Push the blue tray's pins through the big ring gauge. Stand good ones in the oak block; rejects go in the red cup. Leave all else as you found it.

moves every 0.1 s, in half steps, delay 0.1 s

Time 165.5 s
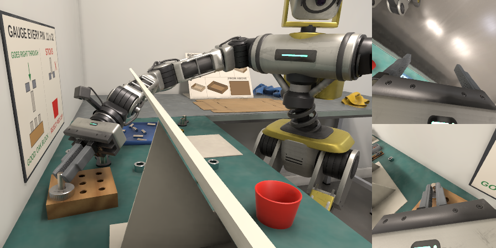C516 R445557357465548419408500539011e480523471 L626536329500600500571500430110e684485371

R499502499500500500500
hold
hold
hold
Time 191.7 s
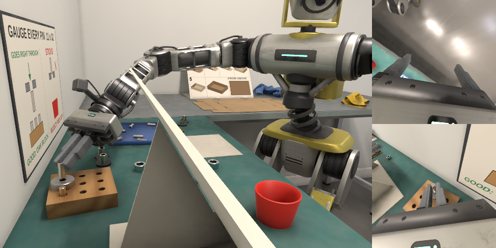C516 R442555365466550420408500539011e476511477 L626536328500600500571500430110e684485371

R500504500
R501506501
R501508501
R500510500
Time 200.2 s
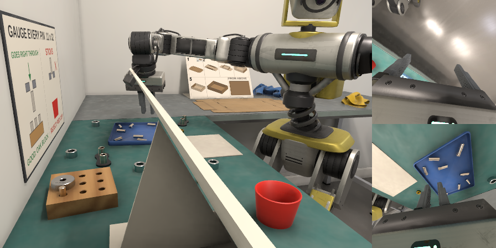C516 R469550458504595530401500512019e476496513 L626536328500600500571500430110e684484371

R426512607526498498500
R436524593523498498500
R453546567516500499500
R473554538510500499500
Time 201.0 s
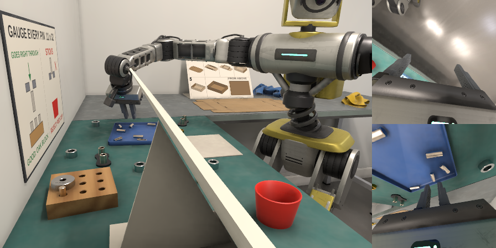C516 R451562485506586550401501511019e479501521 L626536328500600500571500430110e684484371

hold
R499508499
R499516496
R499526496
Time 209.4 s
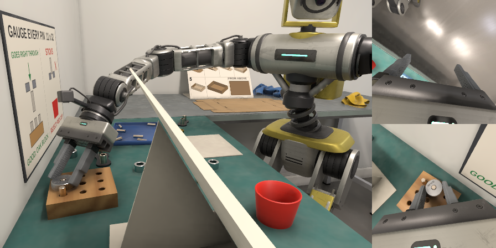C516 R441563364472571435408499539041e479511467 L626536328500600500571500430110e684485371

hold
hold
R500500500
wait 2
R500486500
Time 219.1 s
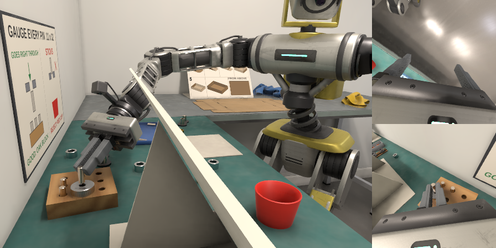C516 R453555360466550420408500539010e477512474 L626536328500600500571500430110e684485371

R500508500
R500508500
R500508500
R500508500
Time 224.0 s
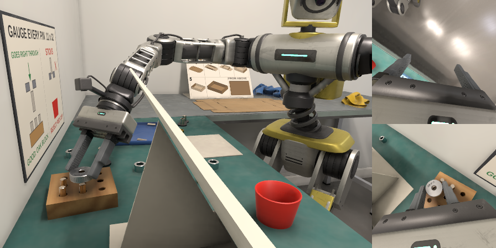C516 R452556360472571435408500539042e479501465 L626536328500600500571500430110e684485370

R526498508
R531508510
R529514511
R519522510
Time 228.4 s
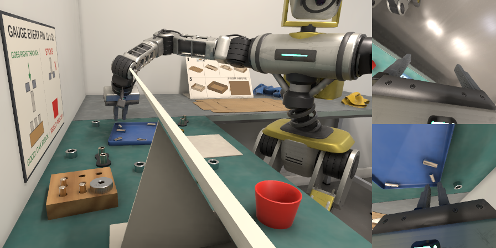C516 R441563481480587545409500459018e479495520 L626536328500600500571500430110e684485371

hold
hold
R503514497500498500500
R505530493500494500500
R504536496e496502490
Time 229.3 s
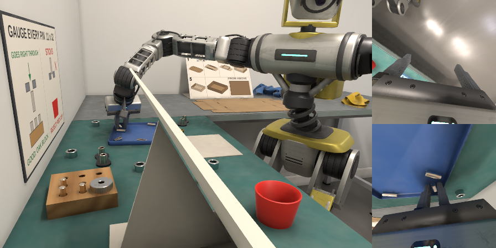C516 R442570480478586545410500457018e478496518 L626536328500600500571500430110e684485371

R500500500499500499482
hold
R500500500500500500500
hold
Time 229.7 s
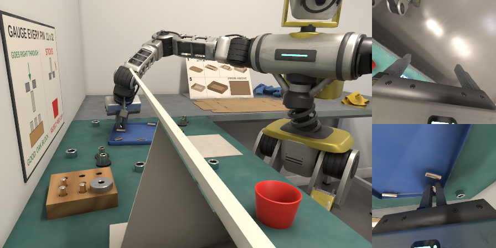C516 R442570480478587545410500457010e478496518 L626536328500600500571500430110e684485371

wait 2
R500488500497502500500
R500472500494504497500
R499446499488506495500
R499424490482510492500
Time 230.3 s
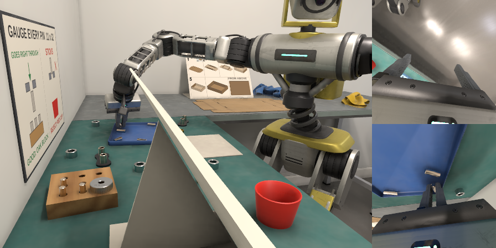C516 R442567480480588543409500458010e478496519 L626536328500600500571500430110e684485370

R503410465472518487500
R506412435464522487500
R511438404462522488500
R515468385464520490500e486478451
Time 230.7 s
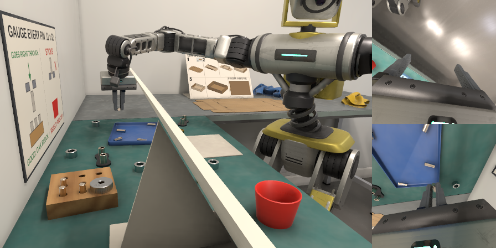C516 R443550472491596527405500469010e480492522 L626536328500600500571500430110e684485371

R518486376465518491500e486482448
R518488376464520492500e487490450
R518490376462520494500e490496456
R516492378462520497500
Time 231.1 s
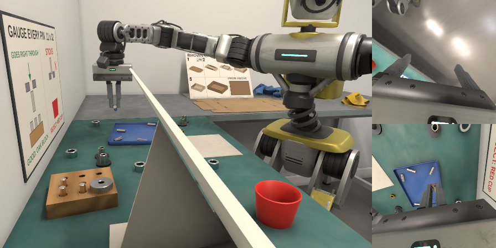C516 R447544443501600498401500485010e476488509 L626536328500600500571500430110e684485370

R518494379460520498500
R518496379459522499500
R518496379457524501500
R519498381456524502500
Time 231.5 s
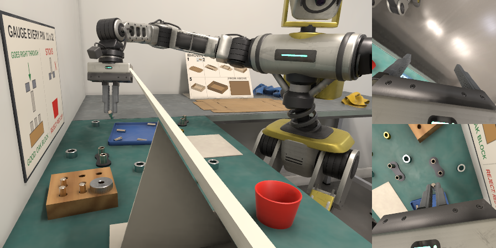C516 R450543417500595469400500501010e475490501 L626536328500600500571500430110e684485370

R519500381453524505500e497508476
R519502381453524507500
R520502382453524510500
R520504385454526512500
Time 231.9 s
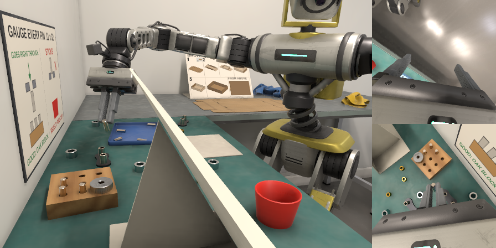C516 R454542395491582444401500517010e474491496 L626536328500600500571500430110e684485370

R523506394457524512500
R525506402461520514500
R521522419468516513500
R514548441475512509500
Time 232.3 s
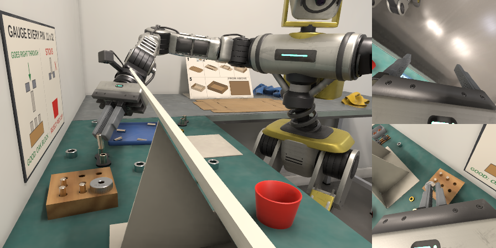C516 R459544370471558424406500535010e475499481 L626536328500600500571500430110e684485370

R507558469486506505500
R503546489493502504500
R499528499
hold
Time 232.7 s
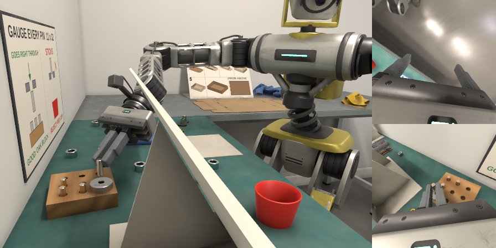C516 R461554363466550420408500539010e476510477 L626536328500600500571500430110e684485371

hold
hold
R501502501
R503504500
R503508500
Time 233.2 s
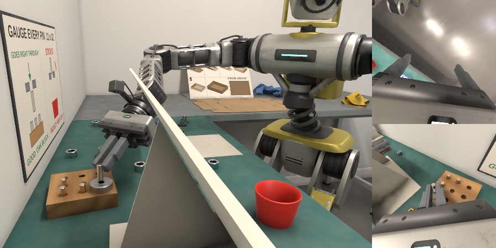C516 R460555364466550420408500539010e476510477 L626536328500600500571500430110e684485371

R503510500
R501510501
R500508500
R500510500
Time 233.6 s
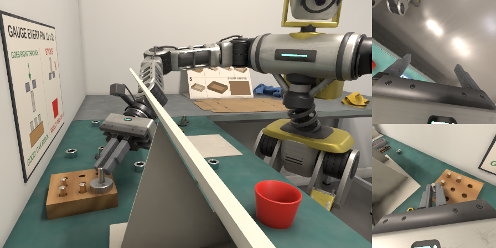C516 R461556364466550420408500539010e476512477 L626536328500600500571500430110e684485370

R501512499
R500510500
R500508500
R500506500
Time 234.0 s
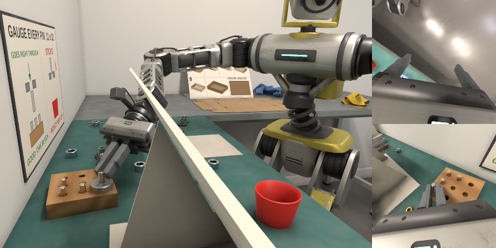C516 R461559364466550420408500539010e476513477 L626536328500600500571500430110e684485371

hold
R500500500
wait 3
R497500500500500500540
R497500500500500500540
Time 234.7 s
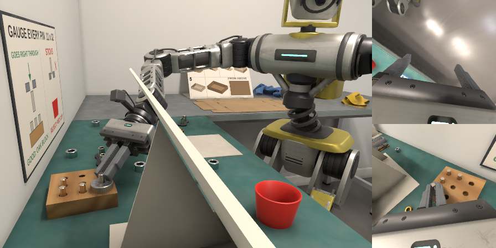C516 R461559364466550420408500539010e476513477 L626536328500600500571500430110e684485370

R499500499500500500540
R500500500500500500540
R500500500500500500531
hold
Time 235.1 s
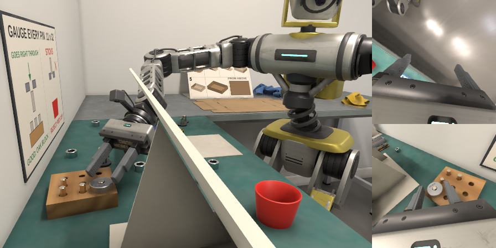C516 R461559364466550420408500539050e476513477 L626536328500600500571500430110e684485370

hold
R501504499506500497500
R500508497513500494500e501468480
R499512496523500490500e505444463
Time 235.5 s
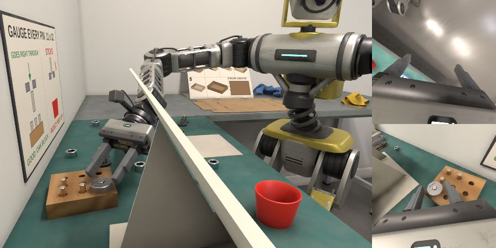C516 R461560363467553422408500539052e476513477 L626536328500600500571500430110e684485370

R496516496532500487500e509444454
R497514497527500489500e509460459
R500510500517500492500e507480475
R500502500510500496500e503490489
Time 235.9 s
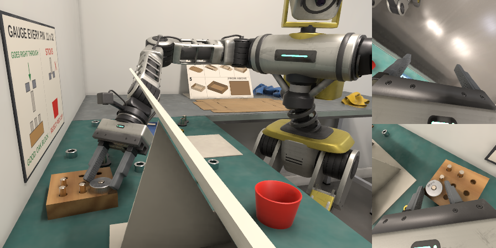C516 R460563363472569434408500539052e478502467 L626536328500600500571500430110e684485370

hold
hold
R500502500500500500460
R500500500500500500460
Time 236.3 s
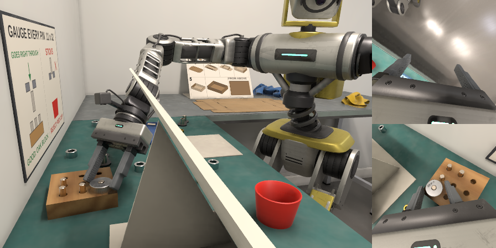C516 R460563363472571435408500539047e479502467 L626536328500600500571500430110e684485370

R500500500500500500490
R500500500500500500490
R500500500500500500490
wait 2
R500486500
R500472500
R500464500
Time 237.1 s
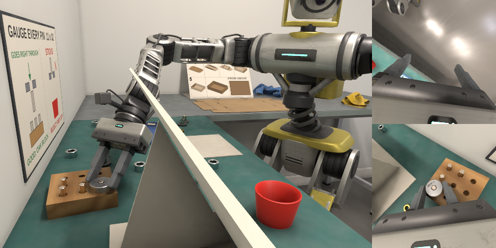C516 R460563363472571435408500539042e479501467 L626536328500600500571500430110e684485371

R500466500
R496472501
R491480505
R477488510e498488510
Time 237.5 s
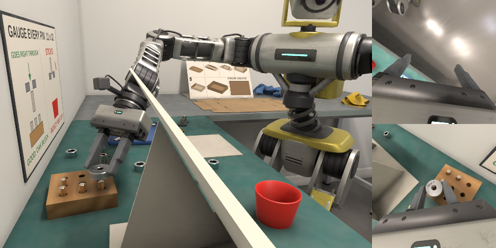C516 R460555363472571435408500539042e478498468 L626536328500600500571500430110e684485371

R462496515
R455506519
R459514518
R473524511
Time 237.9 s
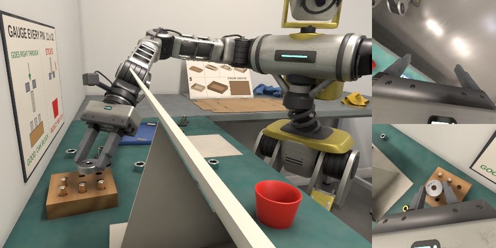C516 R452555366472571435408500539042e477498471 L626536328500600500571500430110e684486370

R486528505
R496528501
R500524503
R501516501
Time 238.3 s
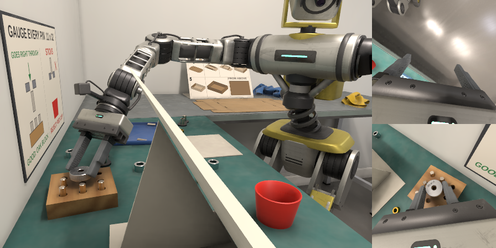C516 R449560367472571435408500539042e477501471 L626536328500600500571500430110e684485370

R500508500
R500504500
hold
hold
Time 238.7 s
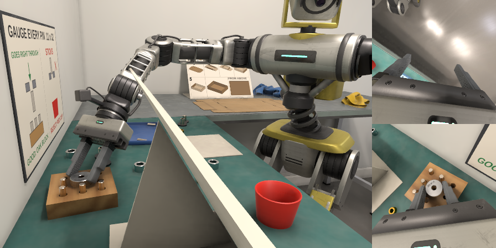C516 R449563367472571435408500539042e477502471 L626536328500600500571500430110e684486370

hold
R500500500500500500515
R500500500500500500510
hold
hold
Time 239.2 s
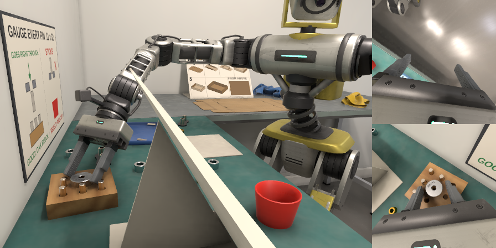C516 R449563367472571435408500539052e477502471 L626536328500600500571500430110e684485370

R500494500501502499500
R500482500506506497500
R501462504515514492500
R501440516523522487500
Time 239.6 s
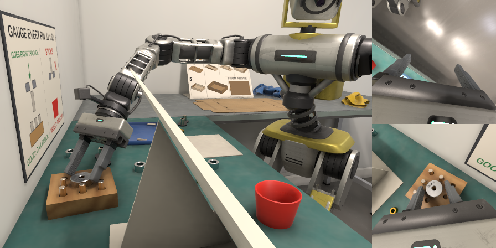C516 R449561368472574439409500542052e478499469 L626536328500600500571500430110e684486370

R500440548531530483466
R498462591531538480500
R495482620529542479500e490458549
R495488631528542475500e490464558
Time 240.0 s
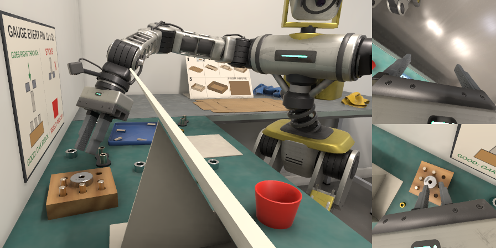C516 R449550381470588462422500562018e477489473 L626536328500600500571500430110e684485370

R496492630526542472500
R496496630524542470500
R493498630523542469500
R493500630522544464500
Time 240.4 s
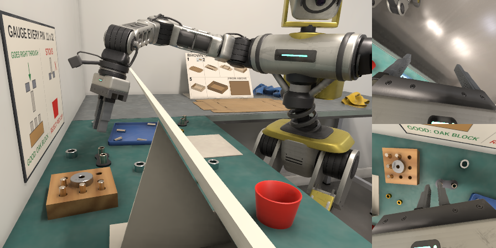C516 R448548409481597487445501583018e476486487 L626536328500600500571500430110e684485370

R495504629519546461500
R495508629516546458500
R492510628512548457500
R492514628509550454500
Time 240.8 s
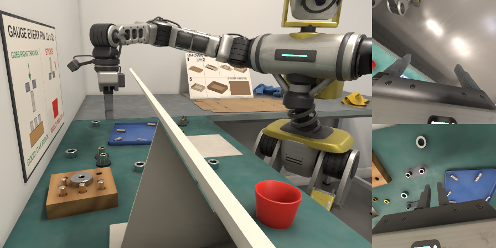C516 R447548432504600500471501596018e475488497 L626536328500600500571500430110e684485370

R492516626507548454500
R491516624502548455500
R492528604498540462500
R495548575497528473500
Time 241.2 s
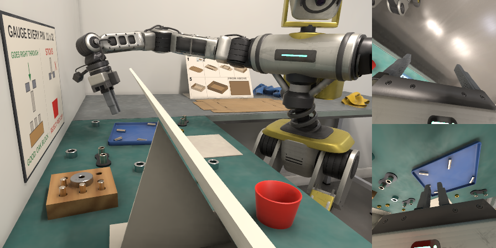C516 R445551459537593497508500600018e476494511 L626536328500600500571500430110e684485371

R496554541499516484500
R499544517e496512496
R500528503e497504494
Re500498497
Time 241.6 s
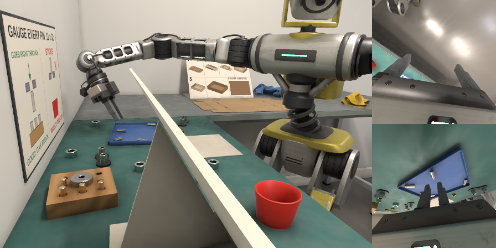C516 R444561470549586489522500598018e477499515 L626536328500600500571500430110e684485371

R500504500
hold
hold
R497506500
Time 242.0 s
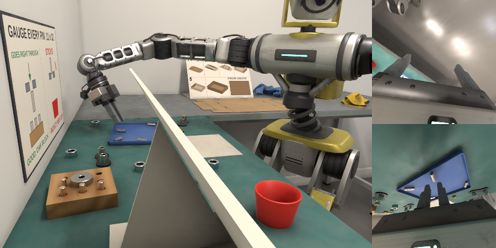C516 R444563470549587489522500598018e476499514 L626536328500600500571500430110e684485370

R496516501
R494526503500498500500
R494532503
R496528501500498500500
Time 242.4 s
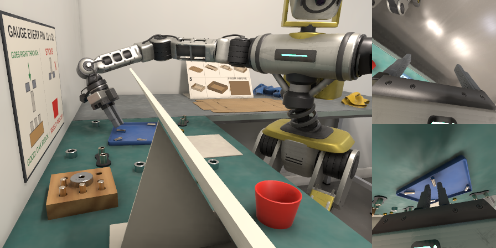C516 R443567470549587490521500598018e476500513 L626536328500600500571500430110e684485370

R500520500
hold
R500502500
hold
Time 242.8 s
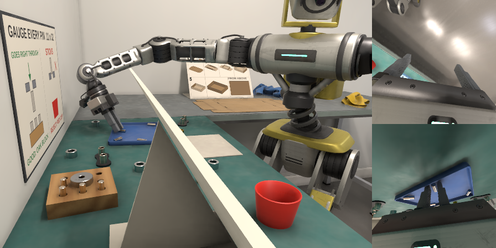C516 R443570470549587490520500598018e476502511 L626536328500600500571500430110e684485370

R500500500500500500482
hold
hold
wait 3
R500488500500498503500
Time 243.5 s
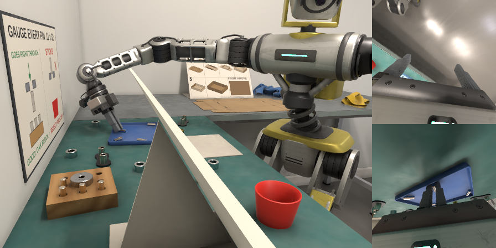C516 R443570470549587490520500598010e476502511 L626536328500600500571500430110e684485370

R499474499500494506500
R500450497502490511500
R500428492503484519500
R500414470503474527500
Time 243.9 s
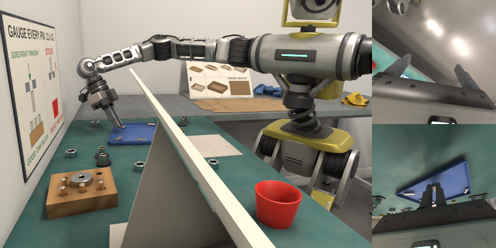C516 R443563470543590494515500599010e477497515 L626536328500600500571500430110e684485370

R501414445502468536500
R503436414501466540500
R504460391496464541500
R505480380494464541500e492468443
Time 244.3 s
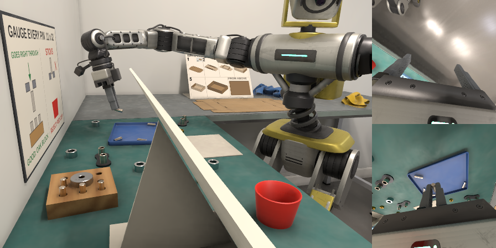C516 R443548459522598501494500600010e477491514 L626536328500600500571500430110e684485370

R504486376491464541500
R505488374488464540500
R509490373484462542500
R509492373479460543500
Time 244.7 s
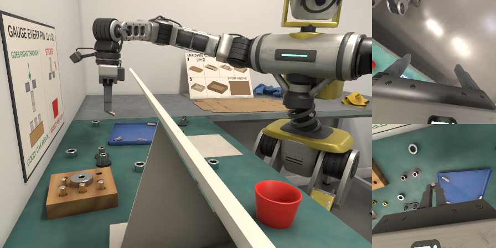C516 R445544429488599496464500593010e476485498 L626536328500600500571500430110e684485370

R508494374477458543500
R509498376471456542500
R509500376467454541500
R509502379463454539500e498516474
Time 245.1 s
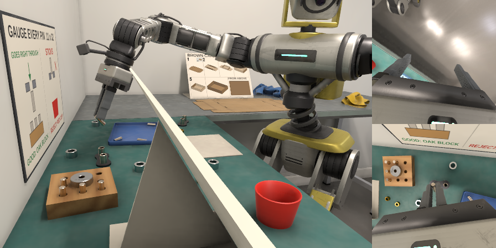C516 R447543402463588470437500577010e475486489 L626536328500600500571500430110e684485370

R509502382457452536500e497526479
R509506384453452534500e495540480
R506514393453454529500e494560476
R504540424466466519500e495570480
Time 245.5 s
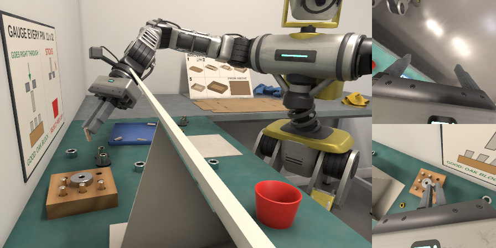C516 R449543379459566437416500555010e475490484 L626536328500600500571500430110e684485370

R499560460480482510500e498568486
R498554486490492504500e502554493
R496538498e500534497
R497518503 Le500494500
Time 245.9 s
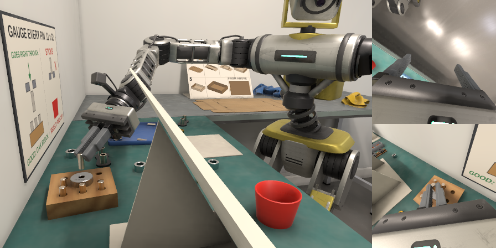C516 R450553368466550420408500539010e475504480 L626536328500600500571500430110e684486370

hold
hold
hold
hold
